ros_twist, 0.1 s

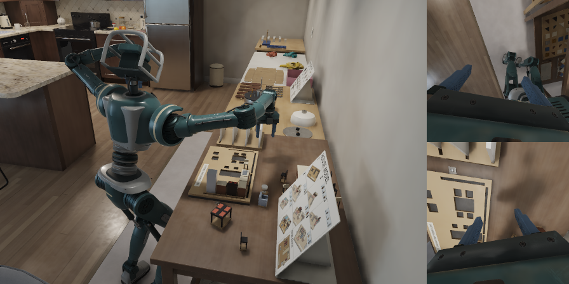R 507 -409 156, 0 0 -100, 77 -63 0, 70. L 255 330 322, 0 0 -100, 0 -100 0, 110. Base. Camera -758 -1169 855, 67 59 -46, 67 -75 1

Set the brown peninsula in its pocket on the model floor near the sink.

right_twist: {linear: {x: -0.038, y: -0.255, z: -0.021}, angular: {x: 0.09, y: -0.06, z: -0.37}}
right_gripper: {position: 0.070}
left_twist: {linear: {x: 0.000, y: 0.000, z: 0.000}, angular: {x: 0.00, y: 0.00, z: 0.00}}
left_gripper: {position: 0.110}
cmd_vel: {linear: {x: 0.000, y: 0.000}, angular: {z: 0.00}}
